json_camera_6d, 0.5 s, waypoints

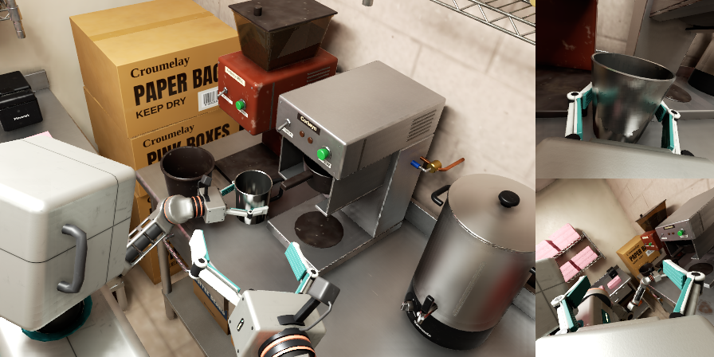R -32 93 699, -29 -59 75, 87 17 47, 144. L -34 58 1486, 91 -13 39, 38 63 -68, 108. Camera 1092, 6 -75 -66
{"right": {"position": [-0.032, 0.093, 0.699], "rotation": [0.408, -0.785, -0.466, 0.867, 0.173, 0.467], "gripper": 0.144}, "left": {"position": [-0.034, 0.058, 1.486], "rotation": [0.159, -0.766, -0.623, 0.383, 0.629, -0.676], "gripper": 0.108}}

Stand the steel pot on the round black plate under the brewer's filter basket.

{"right": {"position": [-0.032, 0.093, 0.699], "rotation": [0.408, -0.785, -0.466, 0.867, 0.173, 0.467], "gripper": 0.144}, "left": {"position": [-0.024, 0.022, 1.455], "rotation": [0.160, -0.766, -0.623, 0.382, 0.630, -0.676], "gripper": 0.099}}
